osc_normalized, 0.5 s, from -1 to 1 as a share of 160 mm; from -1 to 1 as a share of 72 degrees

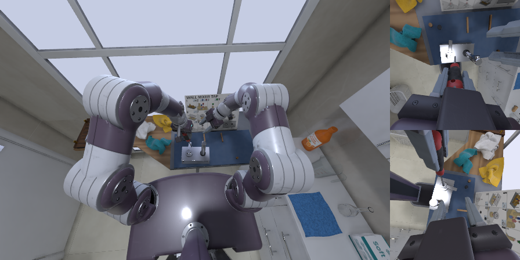R 421 -93 302, -1 54 -84, 95 27 17, 48. L 368 10 317, 3 -16 -99, -30 -94 14, 33. Base. Camera 11 -6 927, 54 -5 -84, -9 -100 0

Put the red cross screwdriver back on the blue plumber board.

[-0.196, 0.259, 0.482, 0.171, -0.054, -0.168, -0.03, 0.046, 0.048, 0.112, -0.186, 0.082, 0.481, 0.50, 0.000, 0.000, 0.000]
